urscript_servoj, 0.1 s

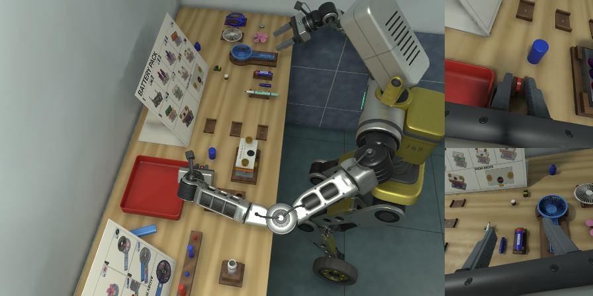R joints 10 56 13 129 -114 74 9, 458 -300 171, 76 31 -57, 38 -93 0, 72. L joints 62 46 -58 57 -63 77 -81, 564 258 30, 14 -75 -65, -98 -18 0, 22. Torso joints 331. Base. Camera 232 919 1224, 20 -53 -83, -94 -34 -1
servoj([0.1675, 0.9774, 0.2296, 2.2524, -1.9961, 1.2877, 0.1488]) # right
rq_move(88) # right
servoj([1.0799, 0.8059, -1.0160, 0.9961, -1.0961, 1.3362, -1.4052]) # left
rq_move(205) # left
set_torso([0.331])
set_base([0.000, 0.000, 0.0000])

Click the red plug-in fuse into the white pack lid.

rq_move(239) # left
set_base([0.000, 0.000, 0.0002])
